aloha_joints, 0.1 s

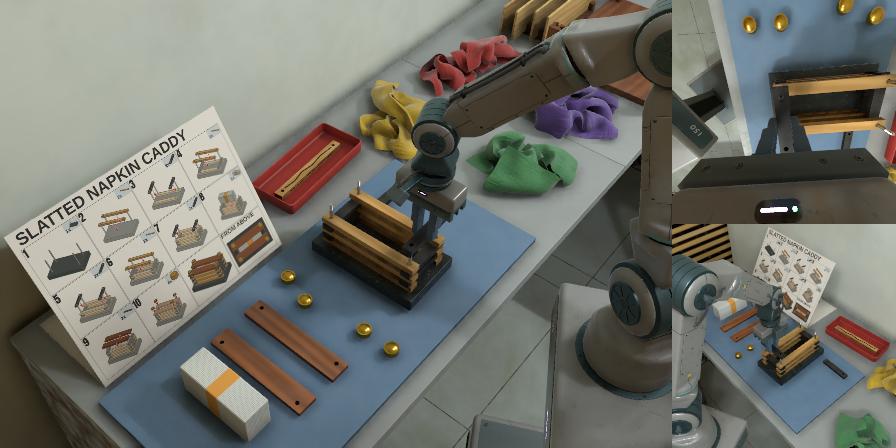R joints 57 12 43 126 -11 45 -71, 415 -112 154, 1 0 -100, 91 -42 1, 19. Torso joints 502. Base. Camera 350 760 1091, 17 -66 -73, -97 -24 0
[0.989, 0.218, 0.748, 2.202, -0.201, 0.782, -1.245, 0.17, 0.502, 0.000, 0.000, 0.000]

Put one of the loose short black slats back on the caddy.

[0.985, 0.223, 0.745, 2.207, -0.206, 0.775, -1.239, 0.00, 0.502, 0.000, 0.000, 0.000]
